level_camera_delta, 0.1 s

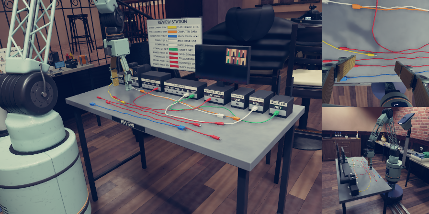R -236 355 1298, 0 100 0, 62 0 -79, 125. Base. Camera 466, -3 36 93, 100 8 0

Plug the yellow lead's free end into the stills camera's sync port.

R498508505500534500460 B500500500
